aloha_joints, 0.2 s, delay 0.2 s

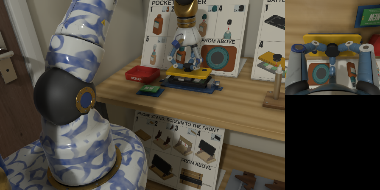R joints -1 38 -2 87 2 56 -64, 582 0 80, 0 0 -100, 45 89 0, 31, tips 0 -24 131, 20 11 131, -20 11 132. Torso joints 439. Camera -217 -386 459, 71 53 -47, 55 -83 -12
[-0.018, 0.655, -0.031, 1.515, 0.029, 0.971, -1.122, 0.22, 0.000, -0.024, 0.131, 0.020, 0.011, 0.131, -0.020, 0.011, 0.132, 0.439]

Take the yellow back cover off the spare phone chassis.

[0.033, 0.480, -0.033, 1.848, 0.022, 0.824, -1.178, 0.11, 0.000, -0.014, 0.126, 0.006, 0.004, 0.123, -0.005, 0.003, 0.123, 0.439]
